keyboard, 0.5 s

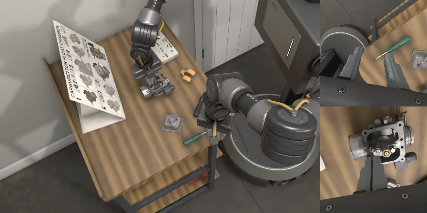R -175 1099 747, 1 100 -2, 89 0 46, 1. L 64 1031 466, 0 100 -1, -93 0 38, 38. Base. Camera 1989, -10 86 49, 99 12 0

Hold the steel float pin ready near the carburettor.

R> r21 i1 x1
